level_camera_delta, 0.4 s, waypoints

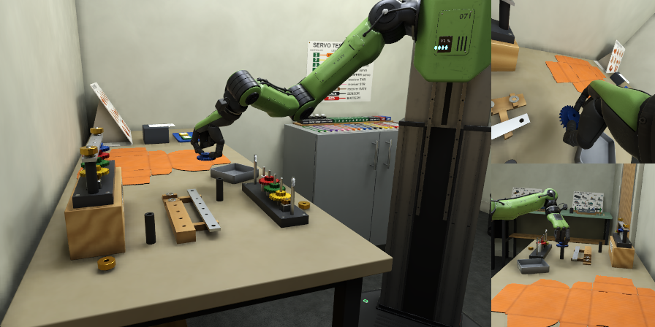R -104 224 952, -4 100 3, -79 -5 61, 11, tips 18 28 107, 18 64 108, 7 44 63, -10 42 56. Base. Camera 312, 0 24 97, 100 0 0

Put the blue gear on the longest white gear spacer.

R606472448500450498489t500504497i501493497m500500500r500499500 B500500500
